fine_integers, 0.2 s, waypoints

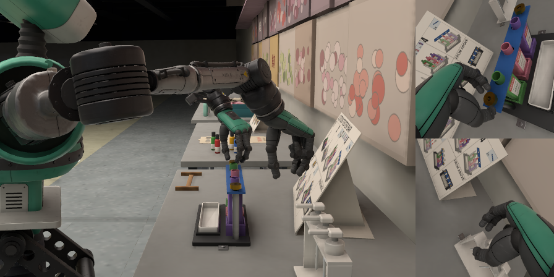R 518 -261 1066, 0 0 -100, 98 21 0, 38, tips 15 20 125, 24 74 125, 7 74 126, -10 40 66, -22 40 59. L 551 133 1011, 0 1 -100, -42 91 1, 32, tips 15 -24 124, 24 -69 125, 6 -72 126, -10 -41 60, -21 -40 54. Base. Camera 83 -1092 1297, 30 94 -17, 95 -31 -1
51803,-26089,106639,19777,24400,-14,3811,1483,2044,12454,2411,7351,12512,650,7359,12552,-986,4003,6592,-2165,3953,5902,55121,13319,101063,-6787,30672,155,3171,1505,-2403,12414,2368,-6922,12481,601,-7226,12579,-957,-4120,5977,-2150,-4028,5387,0,0,0

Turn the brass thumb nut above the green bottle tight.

51795,-26141,106535,19786,24406,-23,3891,1452,1957,12429,2414,7355,12509,648,7365,12548,-989,3995,6591,-2170,3968,5900,55077,13152,101071,-12936,28600,32,3136,1520,-2407,12417,2366,-6973,12481,603,-7056,12527,-967,-4128,6158,-2064,-3849,5710,4,16,4
